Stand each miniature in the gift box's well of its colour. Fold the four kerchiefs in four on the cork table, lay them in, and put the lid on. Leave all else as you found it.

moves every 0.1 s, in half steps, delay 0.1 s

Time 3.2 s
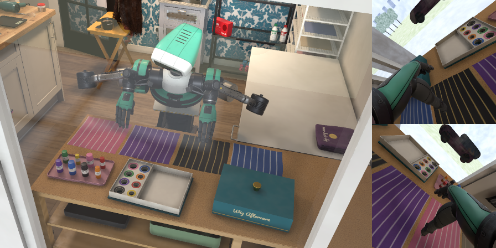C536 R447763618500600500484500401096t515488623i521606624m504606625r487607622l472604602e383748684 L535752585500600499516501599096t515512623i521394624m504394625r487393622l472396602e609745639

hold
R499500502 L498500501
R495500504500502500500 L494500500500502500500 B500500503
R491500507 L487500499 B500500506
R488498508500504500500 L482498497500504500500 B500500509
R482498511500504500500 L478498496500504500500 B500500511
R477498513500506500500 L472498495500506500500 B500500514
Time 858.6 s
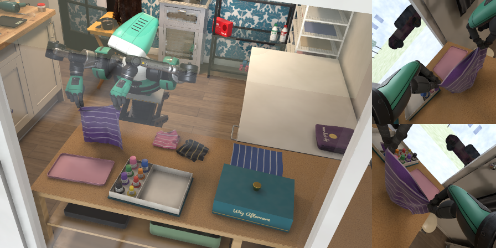C536 R390741614500600500501500400000t517543625i525549625m508551626r490543556l478542551e341718705 L436732601500600500549500587000t513455625i525453625m504451626r490457556l478458551e518717660

L496494501
hold
hold
hold
hold
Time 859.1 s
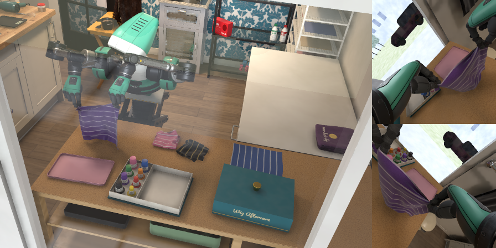C536 R389740612500600500497500400000t517543625i525549625m508551626r490543556l478542551e342717704 L435731601501600500546500589000t513455625i525453625m504451626r490457556l478458551e516715660

hold
hold
hold
hold
hold
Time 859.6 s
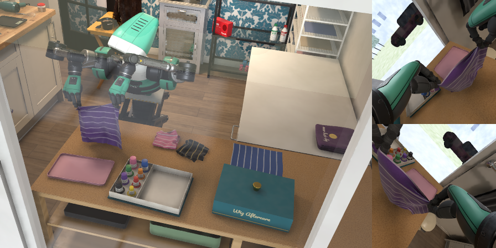C536 R389740612500600500497500400000t517543625i525549625m508551626r490543556l478542551e342717704 L435731601501600500546500589000t513455625i525453625m504451626r490457556l478458551e516715660

hold
hold
hold
hold
hold
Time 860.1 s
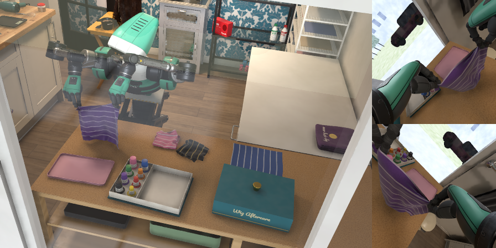C536 R389740612500600500497500400000t517543625i525549625m508551626r490543556l478542551e342717704 L435731601501600500546500589000t513455625i525453625m504451626r490457556l478458551e516715660

hold
hold
hold
hold
R486498494 L486498494
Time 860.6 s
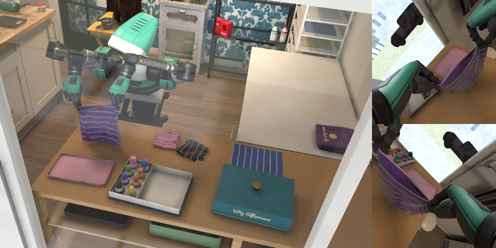C536 R389740612500600500497500400000t517543625i525549625m508551626r490543556l478542551e342717704 L435731601501600500546500589000t513455625i525453625m504451626r490457556l478458551e516715660

R469496486 L469496486
R450496478 L454496477
R444498476 L447496475
R446498476e498504501 L449498475e439494498
R450496477 L452498476e438494501
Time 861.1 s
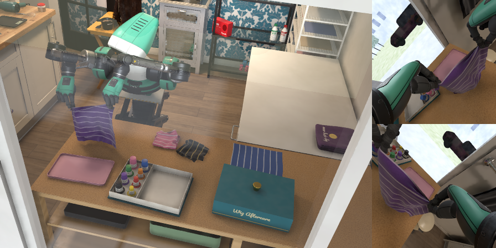C536 R380740609500600500498500400000t517543625i525549625m508551626r490543556l478542551e341719704 L427730598501600500546500589000t513455625i525453625m504451626r490457556l478458551e507715658

R457494479 L460496476
R461496480 L465496479
R466500482 L470498481
R470500483 L474498482
R475500484 L477498484
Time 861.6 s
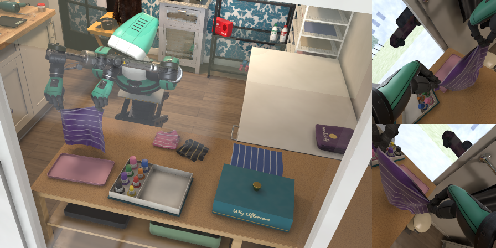C536 R370739603500600500498500400000t517543625i525549625m508551626r490543556l478542551e341720702 L417730592501600500546499589000t513455625i525453625m504451626r490457556l478458551e492715659

R477500486 L479500485
R480500487 L482502486
R480500489 L484502486
R485502490 L489502489
R489502491 L491502490
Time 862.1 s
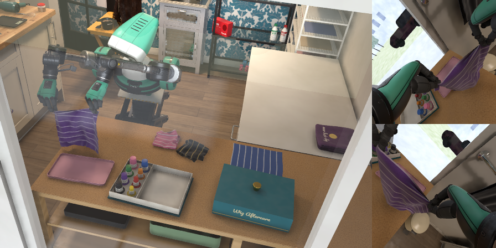C536 R364739600500600500498500400000t517543625i525549625m508551626r490543556l478542551e343721700 L412730588501600500547500589000t513455625i525452625m504451626r490457556l478458551e482716660

R494502493 L496500493
R497500497 L497500497
hold
R500500500
hold
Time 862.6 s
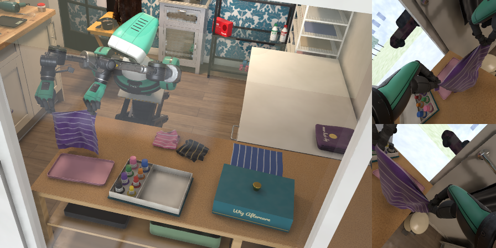C536 R362740598500600500498500400000t517543625i525549625m508551626r490543556l478542551e343722699 L410731586501600500546500589000t513455625i525452625m504451626r490457556l478458551e478717661

hold
hold
hold
hold
hold
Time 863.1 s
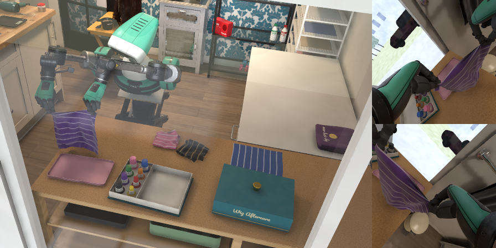C536 R362740598500600500498500400000t517543625i525549625m508551626r490543556l478542551e343722699 L410731586501600500546500589000t513455625i525452625m504451626r490457556l478458551e478717661

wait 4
R501500502 L500502500
R501504502498500501500 L501504502
R502508506 L501510504499500502500
R502512508 L502512508
R503514512498500501500 L503516512498500501500
R504516513 L504516513
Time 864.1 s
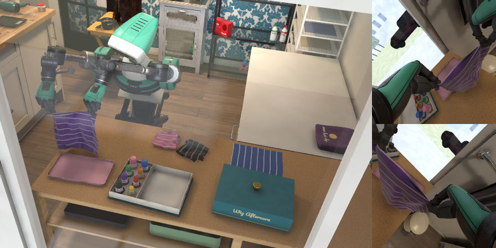C536 R362742599500600499498499400000t517543625i525549625m508551626r490543556l478542551e342722701 L410732587500600499546501589000t513455625i525452625m504451626r490457556l478458551e482717659

R504518515498500501500 L504518515498498501500
R505520517 L505518517
R506522523498500501500 L504522524498500501500
R506524528496500499500e475506530 L506524528e543496498
R507524531 L507526533496500501500
